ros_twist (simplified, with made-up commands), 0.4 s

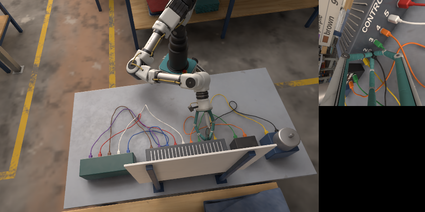R 499 -724 60, 47 -63 -61, -37 49 -79, 8, tips 0 -5 197, 11 7 199, -11 7 199. Base. Camera 506 -1121 1039, -27 40 -87, 88 47 -6

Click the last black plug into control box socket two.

twist: {linear: {x: 0.005, y: -0.011, z: 0.001}, angular: {x: 0.00, y: 0.00, z: 0.00}}
gripper: {position: 0.029}
thumb: {thumb_x: 0.000, thumb_y: 0.020, thumb_z: -0.008}
index: {index_x: -0.033, index_y: -0.018, index_z: -0.026}
middle: {middle_x: 0.034, middle_y: -0.016, middle_z: -0.025}
cmd_vel: {linear: {x: 0.000, y: 0.000}, angular: {z: 0.000}}
